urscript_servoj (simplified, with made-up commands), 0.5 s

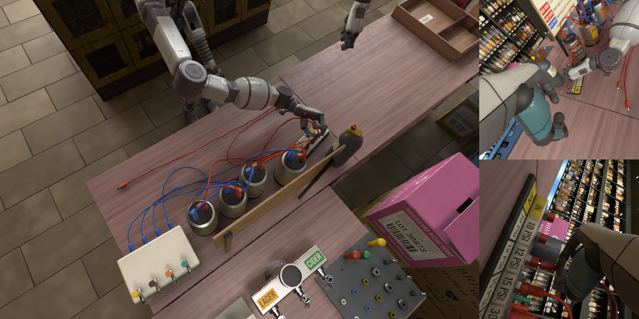R joints 110 12 -110 78 -17 -56 38, 971 111 111, 91 -37 -16, 39 91 13, 0, tips 24 47 133, 28 66 137, 9 56 78. L joints 147 70 -109 98 110 -60 -16, 736 385 324, 0 0 -100, -75 66 0, 11, tips 24 -36 133, 26 -80 135, 9 -55 93. Torso joints 414. Base. Camera 1218 -566 1184, -31 27 -91, 58 81 4
right: servoj([1.9268, 0.2092, -1.9274, 1.3620, -0.2973, -0.9754, 0.6590])
right: rq_move(255)
right: set_thumb([0.024, 0.047, 0.133])
right: set_index([0.028, 0.066, 0.137])
right: set_middle([0.009, 0.056, 0.078])
left: servoj([2.5607, 1.2134, -1.9056, 1.7106, 1.9204, -1.0397, -0.2870])
left: rq_move(232)
left: set_thumb([0.024, -0.036, 0.133])
left: set_index([0.026, -0.080, 0.135])
left: set_middle([0.009, -0.055, 0.093])
set_torso([0.414])
set_base([0.000, 0.000, 0.0000])

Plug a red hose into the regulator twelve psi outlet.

right: servoj([1.9008, 0.1944, -1.9435, 1.3228, -0.3271, -0.9651, 0.6922])
right: rq_move(254)
right: set_thumb([0.025, 0.055, 0.129])
right: set_index([0.029, 0.057, 0.131])
right: set_middle([0.009, 0.055, 0.083])
left: servoj([2.5552, 1.2072, -1.9065, 1.7004, 1.9249, -1.0374, -0.2928])
left: set_middle([0.008, -0.055, 0.092])
set_base([0.000, 0.000, 0.0001])
